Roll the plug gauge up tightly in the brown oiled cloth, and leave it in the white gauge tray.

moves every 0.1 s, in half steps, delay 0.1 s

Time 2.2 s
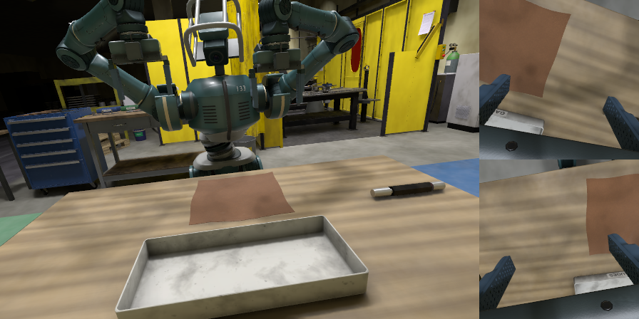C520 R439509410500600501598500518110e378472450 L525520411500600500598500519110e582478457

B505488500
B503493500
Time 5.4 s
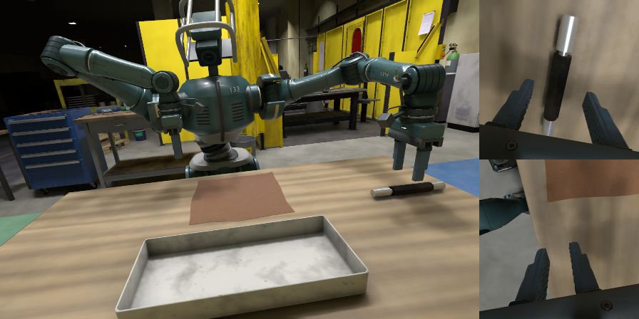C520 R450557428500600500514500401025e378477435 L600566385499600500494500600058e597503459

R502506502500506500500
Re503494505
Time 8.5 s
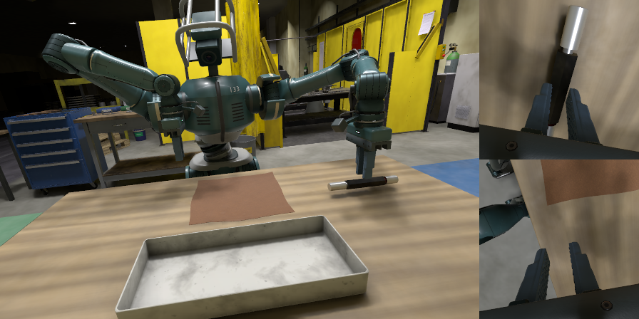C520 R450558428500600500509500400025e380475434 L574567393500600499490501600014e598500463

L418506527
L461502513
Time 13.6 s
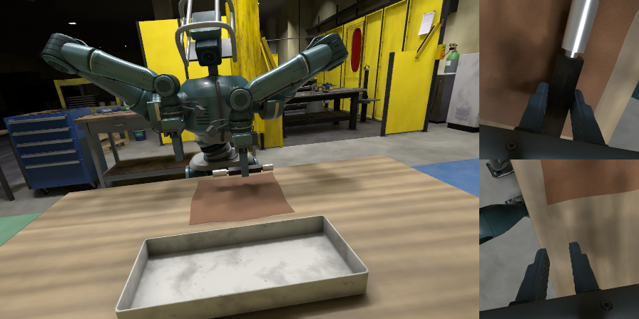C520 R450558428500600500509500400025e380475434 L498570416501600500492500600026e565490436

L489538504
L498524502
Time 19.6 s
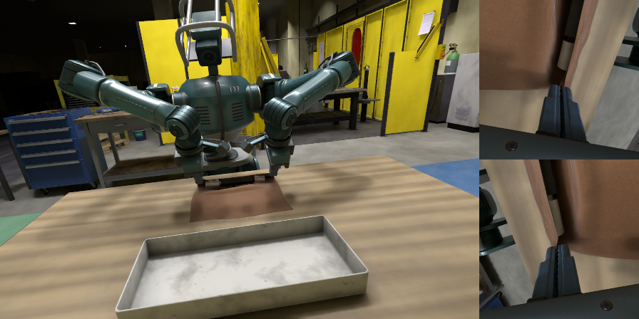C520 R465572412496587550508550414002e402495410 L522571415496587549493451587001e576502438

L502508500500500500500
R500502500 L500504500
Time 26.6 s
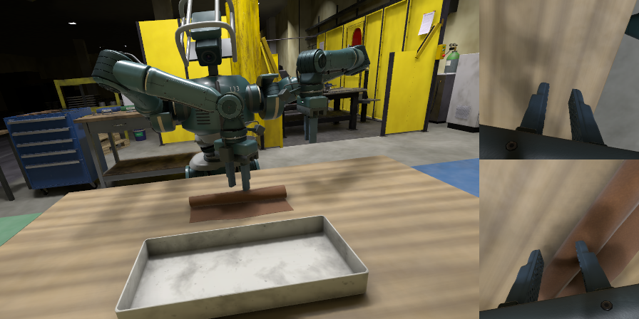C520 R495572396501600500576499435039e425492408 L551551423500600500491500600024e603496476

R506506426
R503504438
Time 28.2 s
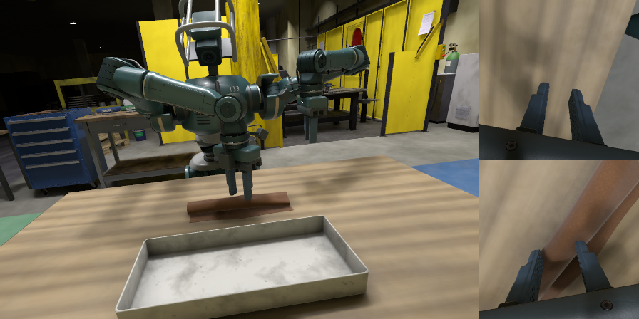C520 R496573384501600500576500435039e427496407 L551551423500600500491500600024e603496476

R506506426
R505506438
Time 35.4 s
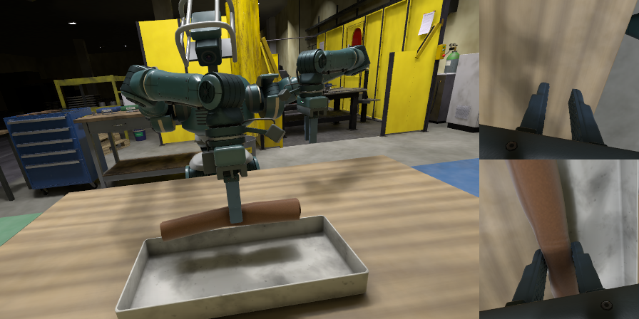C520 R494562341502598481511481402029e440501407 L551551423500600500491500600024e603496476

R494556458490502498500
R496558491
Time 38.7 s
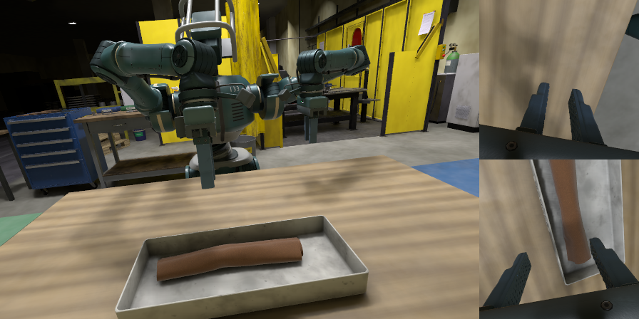C520 R483547350503597476510476403070e424486411 L551551423500600500491500600024e603496476

done
